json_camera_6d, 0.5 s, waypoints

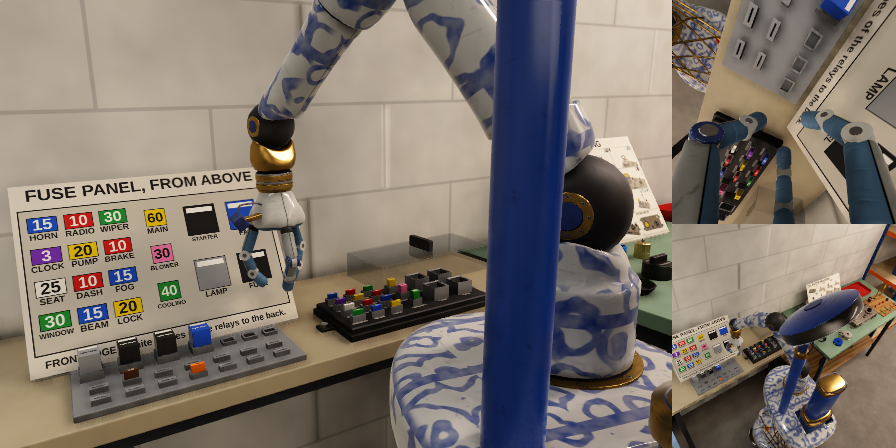R -93 90 864, 4 97 22, -47 -18 86, 44, tips 0 -30 147, 26 14 147, -26 15 147. Base. Camera 376, -3 -97 -22
{"arm": {"position": [-0.093, 0.090, 0.864], "rotation": [-0.883, 0.136, -0.449, -0.468, -0.182, 0.865], "gripper": 0.044, "thumb": [0.000, -0.030, 0.147], "index": [0.026, 0.014, 0.147], "middle": [-0.026, 0.015, 0.147]}, "base": [0.000, 0.000, 0.000]}

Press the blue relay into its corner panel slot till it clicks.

{"arm": {"position": [-0.202, 0.118, 0.795], "rotation": [-0.882, 0.131, -0.452, -0.469, -0.183, 0.864], "gripper": 0.044, "thumb": [0.000, -0.030, 0.147], "index": [0.026, 0.014, 0.147], "middle": [-0.026, 0.015, 0.147]}, "base": [0.000, 0.000, 0.000]}
